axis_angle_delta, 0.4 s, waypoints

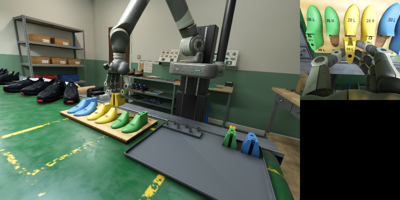R 469 -209 151, 0 0 -100, 9 -100 0, 25, tips 0 -25 175, 30 24 178, 0 23 178, -30 20 177. Base. Camera 966 358 317, -78 -57 -26, -60 80 7

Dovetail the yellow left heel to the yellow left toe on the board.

position: -0.1 0.1 -1.9; rotation: -0.23 0.07 -0.97 2.7; gripper: 1.0; thumb: 0.0 2.7 -1.2; index: 0.0 -1.5 -0.5; middle: 0.0 -1.6 -0.6; ring: 0.0 -1.3 -0.5
base: 0.0 0.0 0.0
